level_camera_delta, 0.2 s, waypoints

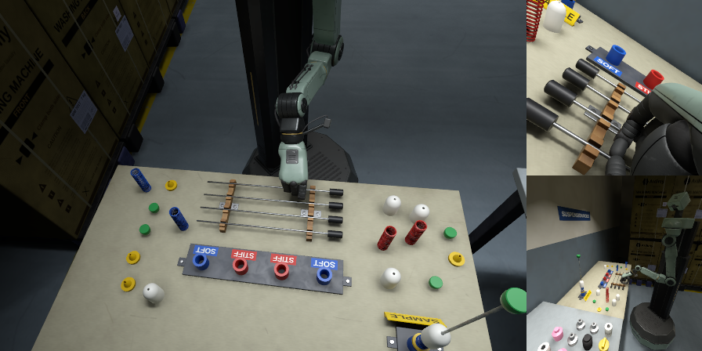R 48 873 524, 9 99 -9, -14 -8 -99, 0, tips 23 48 127, 26 64 129, 8 52 79, -14 50 70. Base. Camera 888, -7 83 56, 100 8 0

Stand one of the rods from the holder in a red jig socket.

R492458490502501510500t502515490i503485490m500501497r500501498 B501500500
